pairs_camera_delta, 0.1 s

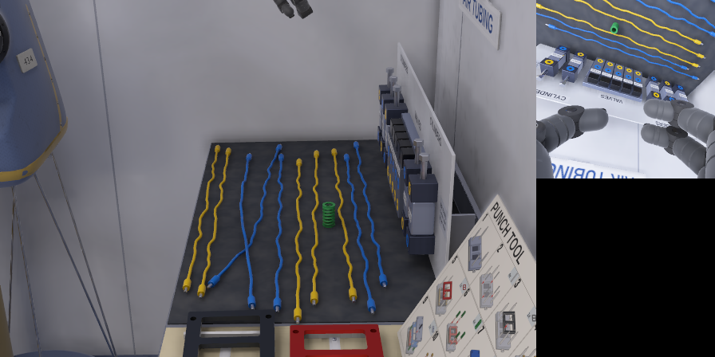R 67 -338 1676, 50 76 42, -25 -34 91, 36, tips 0 -30 159, 15 28 160, -15 28 160. Base. Camera 821, -3 -92 -40

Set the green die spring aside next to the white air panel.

position x=+11 y=+45 z=+10 rotation rx=-1.8 ry=-8.8 rz=-2.3 grip=-1 thumb thumb_x=+0 thumb_y=+0 thumb_z=+0 index index_x=+0 index_y=+0 index_z=+0 middle middle_x=+0 middle_y=+0 middle_z=+0 | base forward=+0 left=+0 turn_left=+0.0
